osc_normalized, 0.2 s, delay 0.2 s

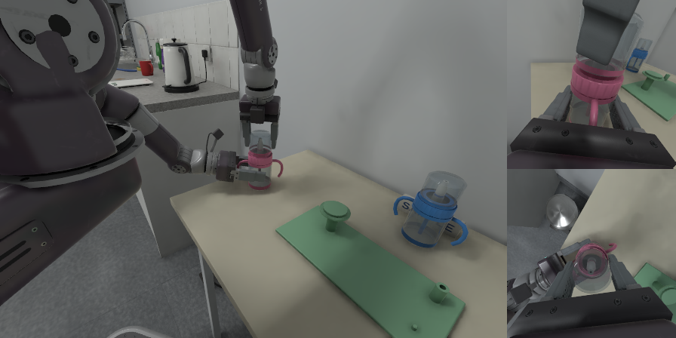R 474 -282 142, 15 0 -99, 7 -100 1, 61. L 472 -282 54, 32 -93 -17, -95 -32 0, 66. Base. Camera -95 -421 399, 83 23 -51, 27 -96 0

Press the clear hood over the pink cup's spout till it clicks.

[-0.005, -0.002, -0.016, 0.000, 0.000, 0.000, -0.08, 0.000, 0.000, 0.000, 0.000, 0.000, 0.000, -0.28, 0.000, 0.000, 0.000]
